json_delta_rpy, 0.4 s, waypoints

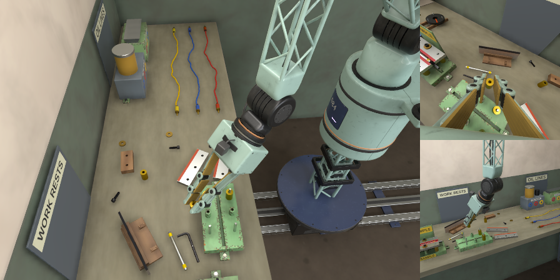R 717 395 120, 57 30 -77, 47 -88 1, 19. Base. Camera 718 784 849, -7 -64 -77, -100 10 0

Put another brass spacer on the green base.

{"arm": {"position": {"x": -37.6, "y": 50.1, "z": 7.5}, "rotation": {"roll": 0.4, "pitch": 0.5, "yaw": 4.9}, "grip": 0.08}, "base": {"forward": 0.1, "left": 0.1, "turn_left": 0.0}}
